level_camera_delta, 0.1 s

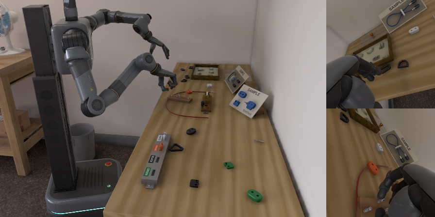R 30 540 1466, 23 97 -11, 86 -15 49, 6, tips 17 31 108, 25 62 109, 6 44 74, -13 40 66. L -38 443 1807, 0 100 0, -98 0 -18, 96, tips 17 13 122, 29 -106 123, 6 -107 125, -18 -107 121. Base. Camera 592, -1 40 91, 100 2 0

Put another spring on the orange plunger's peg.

R499502501500500500501t500500500i499499500m500500500r500500500 L500500500
